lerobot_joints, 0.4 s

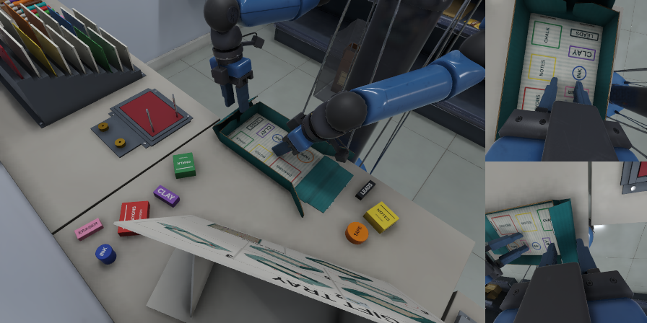R joints 11 -12 112 13 -101 -6, 359 -221 874, 2 22 -97, -5 -97 -22, 40. L joints -30 -3 89 28 -74 -70, 358 -65 819, -4 -51 -86, -100 9 -1, 34. Torso joints 771. Base. Camera 818 134 1384, -50 -35 -79, -62 79 4
{"right_j1.pos": 11.3, "right_j2.pos": -11.8, "right_j3.pos": 111.8, "right_j4.pos": 13.2, "right_j5.pos": -101.3, "right_j6.pos": -5.8, "right_grip.pos": 43, "left_j1.pos": -30.4, "left_j2.pos": -2.9, "left_j3.pos": 88.9, "left_j4.pos": 28.3, "left_j5.pos": -73.5, "left_j6.pos": -69.9, "left_grip.pos": 36, "t1.pos": 770.7, "forward.pos": 0.0, "left.pos": 0.0, "turn_left.pos": 0.0}

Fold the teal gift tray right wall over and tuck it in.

{"right_j1.pos": 13.0, "right_j2.pos": -11.7, "right_j3.pos": 111.3, "right_j4.pos": 14.4, "right_j5.pos": -101.4, "right_j6.pos": -7.1, "right_grip.pos": 43, "left_j1.pos": -30.5, "left_j2.pos": -2.9, "left_j3.pos": 88.6, "left_j4.pos": 28.2, "left_j5.pos": -73.2, "left_j6.pos": -69.9, "left_grip.pos": 37, "t1.pos": 770.8, "forward.pos": 0.1, "left.pos": -0.1, "turn_left.pos": 0.0}
